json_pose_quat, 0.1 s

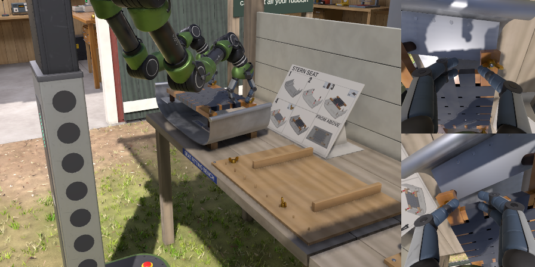R 599 128 926, -4 -1 -100, -99 17 4, 34, tips 0 -25 145, 12 26 146, -12 26 147. L 599 468 928, -4 0 -100, 98 -17 -4, 35, tips 0 27 146, 12 -26 146, -12 -26 147. Base. Camera -247 -1276 1401, 40 85 -36, 90 -43 -2
{"right": {"position": [0.599, 0.128, 0.926], "rotation": [0.020, 0.646, -0.763, -0.011], "gripper": 0.034, "thumb": [0.000, -0.025, 0.145], "index": [0.012, 0.026, 0.146], "middle": [-0.012, 0.026, 0.147]}, "left": {"position": [0.599, 0.468, 0.928], "rotation": [0.012, -0.765, -0.644, 0.015], "gripper": 0.035, "thumb": [0.000, 0.027, 0.146], "index": [0.012, -0.026, 0.146], "middle": [-0.012, -0.026, 0.147]}, "base": [0.000, 0.000, 0.000]}

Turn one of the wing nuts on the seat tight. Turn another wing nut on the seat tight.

{"right": {"position": [0.598, 0.139, 0.927], "rotation": [0.017, 0.656, -0.755, -0.013], "gripper": 0.031, "thumb": [0.000, -0.023, 0.145], "index": [0.012, 0.024, 0.146], "middle": [-0.012, 0.025, 0.147]}, "left": {"position": [0.599, 0.479, 0.929], "rotation": [0.015, -0.757, -0.653, 0.011], "gripper": 0.021, "thumb": [0.000, 0.020, 0.144], "index": [0.012, -0.025, 0.146], "middle": [-0.012, -0.023, 0.147]}}
